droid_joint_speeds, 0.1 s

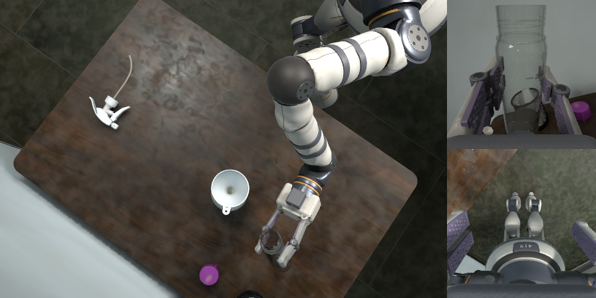R joints 156 9 92 85 -43 -101 82, 281 17 343, 0 0 -100, 0 -100 0, 120. L joints 135 9 -45 128 20 90 13, 366 597 206, 64 76 14, 74 -56 -37, 44. Torso joints 401. Camera 464 515 1252, -3 -14 -99, -99 16 0

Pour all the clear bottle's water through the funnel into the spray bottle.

[0.00, 0.00, 0.00, 0.00, 0.00, 0.00, 0.00, 0.00, -0.35, -0.12, -0.40, -0.04, -0.26, 0.29, -0.29, 0.71, 0.000]
